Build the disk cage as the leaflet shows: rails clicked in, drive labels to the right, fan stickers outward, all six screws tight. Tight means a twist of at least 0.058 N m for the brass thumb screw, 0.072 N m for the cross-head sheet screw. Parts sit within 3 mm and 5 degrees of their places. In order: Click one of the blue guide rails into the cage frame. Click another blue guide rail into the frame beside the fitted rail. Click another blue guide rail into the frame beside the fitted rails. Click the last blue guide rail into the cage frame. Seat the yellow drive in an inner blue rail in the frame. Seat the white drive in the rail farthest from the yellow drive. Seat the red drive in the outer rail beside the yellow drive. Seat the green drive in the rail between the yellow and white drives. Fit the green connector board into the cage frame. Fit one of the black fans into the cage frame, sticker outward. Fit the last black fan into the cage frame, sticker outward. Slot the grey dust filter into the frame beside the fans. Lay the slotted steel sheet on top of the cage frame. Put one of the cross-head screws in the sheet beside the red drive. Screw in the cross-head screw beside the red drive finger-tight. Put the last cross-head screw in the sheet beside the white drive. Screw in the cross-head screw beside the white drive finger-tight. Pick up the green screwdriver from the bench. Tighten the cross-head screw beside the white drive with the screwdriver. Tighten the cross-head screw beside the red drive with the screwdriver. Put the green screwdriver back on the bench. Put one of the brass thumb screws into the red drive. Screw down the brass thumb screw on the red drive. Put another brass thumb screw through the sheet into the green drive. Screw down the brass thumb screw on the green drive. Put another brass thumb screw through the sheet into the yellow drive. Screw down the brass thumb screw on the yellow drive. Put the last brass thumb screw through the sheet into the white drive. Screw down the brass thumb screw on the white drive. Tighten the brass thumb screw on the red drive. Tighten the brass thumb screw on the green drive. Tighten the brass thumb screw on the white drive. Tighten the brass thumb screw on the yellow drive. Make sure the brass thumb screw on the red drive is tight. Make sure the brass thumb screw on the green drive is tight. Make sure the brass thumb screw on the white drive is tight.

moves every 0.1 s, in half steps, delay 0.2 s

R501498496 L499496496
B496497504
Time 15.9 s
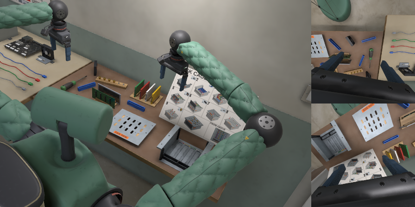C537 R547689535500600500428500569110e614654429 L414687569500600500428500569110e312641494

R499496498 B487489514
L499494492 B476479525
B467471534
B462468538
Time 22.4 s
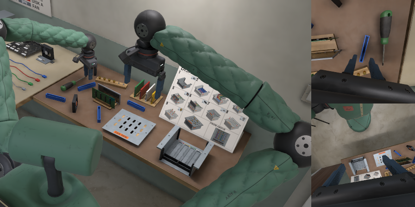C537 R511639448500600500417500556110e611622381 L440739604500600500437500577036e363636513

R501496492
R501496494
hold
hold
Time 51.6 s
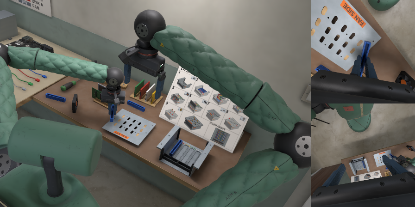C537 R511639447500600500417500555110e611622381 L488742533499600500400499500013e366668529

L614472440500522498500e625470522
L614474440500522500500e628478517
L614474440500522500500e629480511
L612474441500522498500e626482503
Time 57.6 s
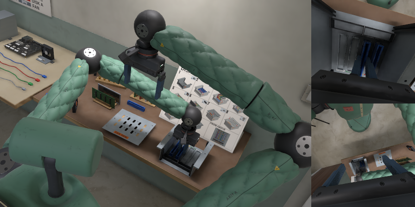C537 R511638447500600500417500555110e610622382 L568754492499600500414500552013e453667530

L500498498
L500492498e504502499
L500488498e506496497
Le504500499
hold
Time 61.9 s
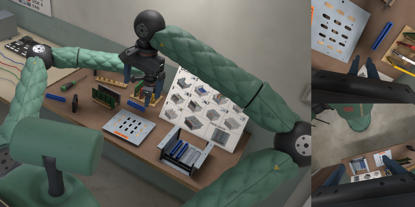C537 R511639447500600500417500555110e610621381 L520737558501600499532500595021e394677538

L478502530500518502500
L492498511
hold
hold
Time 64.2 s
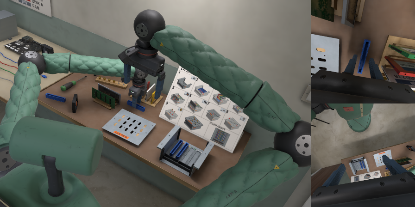C537 R511639447500600500417500555110e611621381 L511754569500600500551500586035e388686539

hold
hold
L500496498500500500464
hold
hold
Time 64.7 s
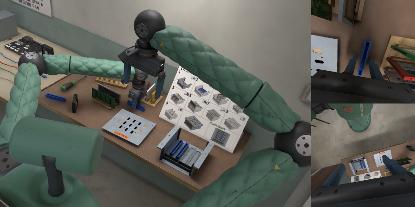C537 R511638447500600500417500555110e610621381 L511754569500600500551500586035e388686539

hold
hold
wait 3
L503464493
L508432487500496500500e514474498
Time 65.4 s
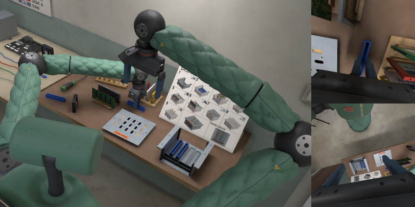C537 R511639447500600500417500555110e610621381 L511754569500600500551500586013e388686539

L529432463500480500500e532466499
L549448436500464500500
L566464417500456502500
L575472408500450500500e571476503
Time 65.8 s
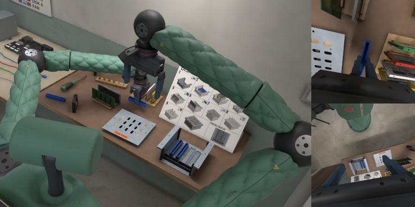C537 R511638447500600500417500555110e610622381 L515743563500600500541500591013e392679538

L576476403500448500500e577472501
L574476404500448500500e581480500
L576476402500446500500e587478497
L575476404498448498500e586476493
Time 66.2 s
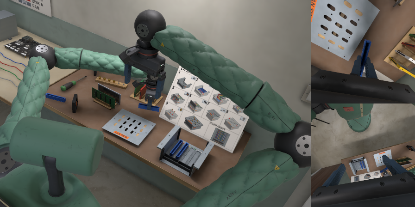C537 R511639447500600500417500555110e610621381 L531737544500600501504499600013e408673538

L576476402498448498500e589474489
L576476402500446500500e595472484
L576476402500446500500e596476481
L575478404500448500500e596478477
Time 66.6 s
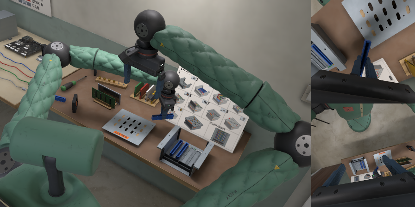C537 R511639447500600500417500555110e610621381 L548733522500600500464500593013e426665535

L575476404500448500500e599474471
L574476404500448498500e596474467
L568482413500452498500e590478466
L557490425500456498500e580484468
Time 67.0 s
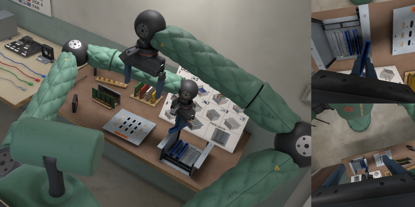C537 R511639447500600500417500555110e610621381 L565728502499600500430499572013e446657529

L533508453500474500500
L511522482500492498500
L500516498
hold
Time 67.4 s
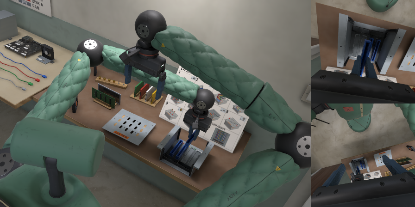C537 R512638447500600500417500555110e610621382 L576729488499600501415499552013e456655524

L496496499500500500500
hold
hold
hold
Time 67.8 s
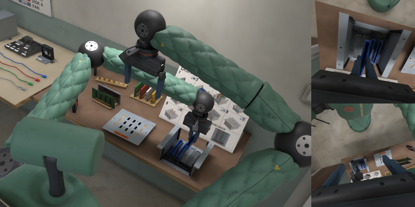C537 R511639447500600500417500555110e610621381 L576730488500600500414500552013e457655525

L498498500
hold
L496498501
L494498503
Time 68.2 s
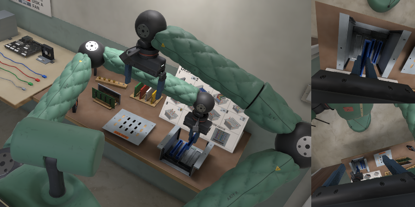C537 R512639447500600500417500555110e610621381 L576730488500600500414500552013e457655525

L494498503
hold
hold
L498498498
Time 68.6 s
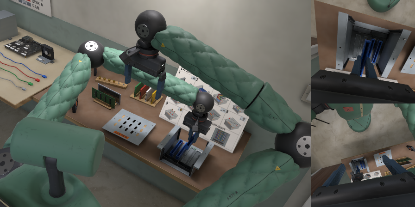C537 R511639447500600500417500555110e610621381 L575731489500600500414500552013e456656525

L498508498
L500522500498500500500
L500542500
L498558500e513536508
L496568499e515538508
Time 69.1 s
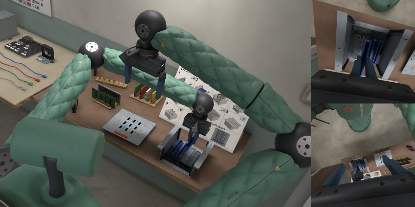C537 R511638447500600500417500555110e610621381 L576734489500600499414500552013e457659526

L498560498e514542510
L498544498e511534508
L496524501
L496506499
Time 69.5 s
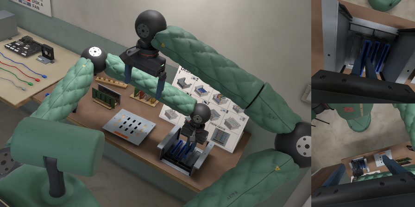C537 R512638447500600500417500555110e610621381 L576749489499600499414500552013e459665527

L498502498
hold
hold
hold
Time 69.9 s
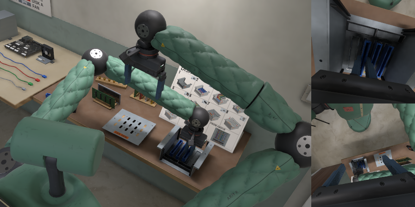C537 R511638447500600500417500555110e610621381 L576751489500600499414500552013e460666527

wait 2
L496494499
hold
L498496498
hold
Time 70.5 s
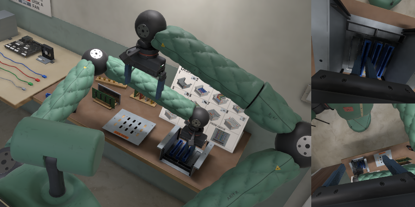C537 R511638447500600500417500555110e610621381 L576751488500600499414500552013e459665527

hold
L498502500
L500506500502500498500
L500504500
L498502500
L496502501
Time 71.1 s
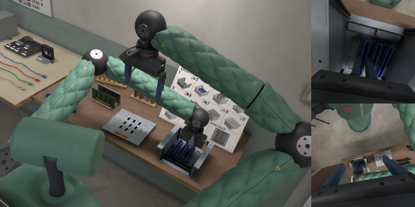C537 R512639447500600500417500555110e610621381 L576752489500600500414500552013e460666527

L496502499
hold
L498500498
L500500498
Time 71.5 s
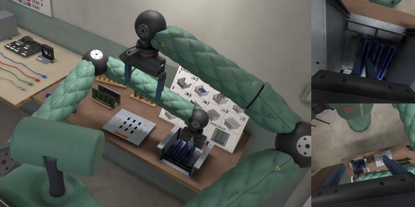C537 R511639447500600500417500555110e610621381 L576753489500600500414500552013e460667528

L500502500
L498506500
L498510500
L498516498
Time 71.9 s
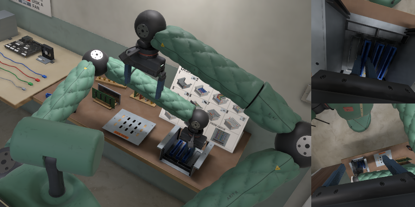C537 R511638447500600500417500555110e610621381 L576753489500600500414500552013e460667528

L498522498
L498522498
hold
hold
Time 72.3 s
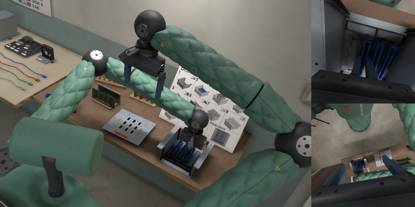C537 R511638447500600500417500555110e610621382 L576754489500600500414500552013e460667528

L498510498
L498498498e504504499
L498494498e504504499
L498490498e504504499
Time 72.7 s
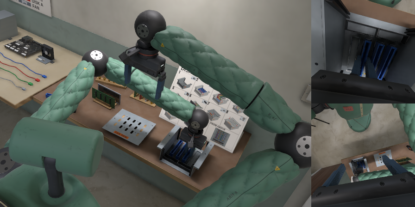C537 R512639447500600500417500555110e610622382 L576754489500600500414500552013e460667528

Le504504499
L498488498
hold
hold
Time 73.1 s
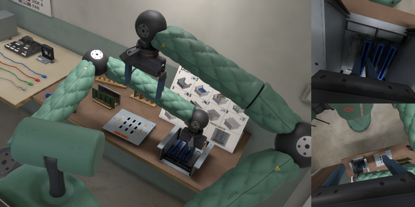C537 R512638447500600500417500555110e610621381 L576753489501600500414501552013e460666527

hold
hold
L498496500
L498498498
L498498498
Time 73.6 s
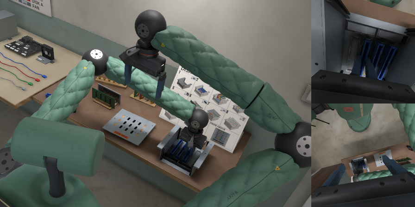C537 R512638447500600500417500555110e610621381 L576753489501600500414501552013e460666527

hold
hold
L498498498500500500510
L496498499500500500508
hold
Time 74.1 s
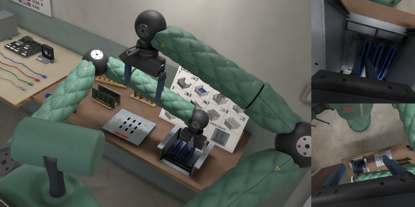C537 R511638447500600500417500555110e610621381 L576754489500600500414500552013e460666527

L498498500
hold
hold
hold
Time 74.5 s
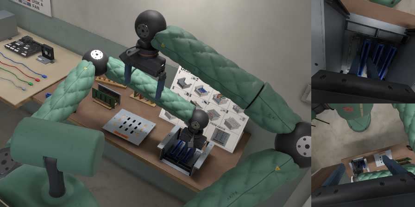C537 R511638447500600500417500555110e610621381 L576754489500600500414500552021e460667527

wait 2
L498460498500502500500
L494424501500504500500
L475402510500510498500e468466501
L451400522500516500500e444462506
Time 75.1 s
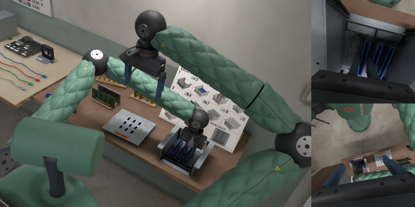C537 R512639447500600500417500555110e610621381 L576748489500600500415500553021e458663527

L420426534500524500500e420484520
L398466546498530500500e400510531
L389488553498530500500e389520531
L385498554500526502500e387524527
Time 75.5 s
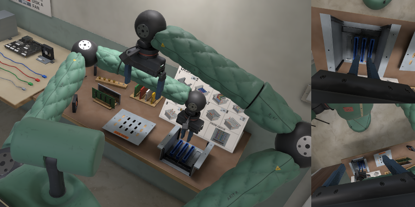C537 R511638447500600500417500555110e610621382 L566732493501600500422500562021e446657529

L384502552500522502500e386526521
L384502552500522500500e381528516
L382502552500524500500e380530510
L381502554500524502500e381532504
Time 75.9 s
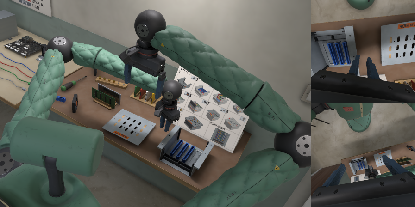C537 R511639447500600500417500555110e610622381 L538731506501600499438501578021e412661535

L384504552500522502500e384534497
L384504552500522502500e385536491
L386502552500522502500e389538486
L388500551500522502500e390536480
